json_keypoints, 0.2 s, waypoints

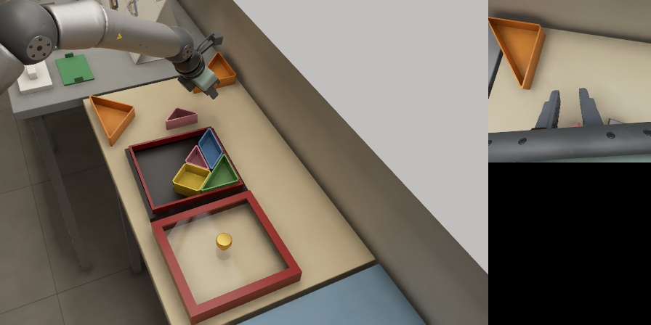R 753 280 82, 45 25 -86, 32 -94 -11, 26. Camera 360 -664 853, 33 62 -71, 90 -43 5
{"arm": {"points": [698.6, 250.5, 184.5, 745.4, 302.1, 84.2, 760.0, 258.7, 79.3]}}

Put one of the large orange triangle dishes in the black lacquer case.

{"arm": {"points": [721.2, 309.1, 174.9, 780.9, 358.5, 80.5, 787.1, 313.7, 72.1]}}
